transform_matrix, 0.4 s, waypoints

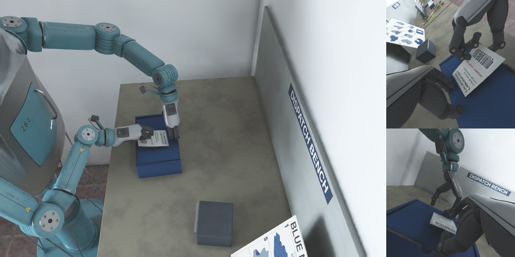R 433 76 114, 39 35 -85, 90 2 43, 22, tips 17 18 107, 17 68 108, 7 43 72. L 523 126 101, -6 22 -97, -28 93 23, 45, tips 15 -17 124, 21 -77 125, 4 -77 125. Base. Camera 634 -677 1046, -2 65 -76, 100 -1 -3
right matrix: -0.164 0.905 0.393 0.433 0.936 0.016 0.353 0.076 0.313 0.425 -0.849 0.114; gripper: 0.022; thumb: 0.017 0.018 0.107; index: 0.017 0.068 0.108; middle: 0.007 0.043 0.072
left matrix: -0.959 -0.278 -0.057 0.523 -0.283 0.933 0.221 0.126 -0.008 0.228 -0.974 0.101; gripper: 0.045; thumb: 0.015 -0.017 0.124; index: 0.021 -0.077 0.125; middle: 0.004 -0.077 0.125
base: 0.000 0.000 0.000

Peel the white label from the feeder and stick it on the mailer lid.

right matrix: -0.164 0.901 0.402 0.435 0.936 0.013 0.351 0.040 0.311 0.434 -0.845 0.128; gripper: 0.021; thumb: 0.018 0.019 0.104; middle: 0.007 0.043 0.074
left matrix: -0.958 -0.279 -0.063 0.523 -0.286 0.928 0.236 0.128 -0.007 0.245 -0.970 0.093; gripper: 0.048; thumb: 0.015 -0.018 0.124; index: 0.020 -0.083 0.126; middle: 0.003 -0.079 0.126
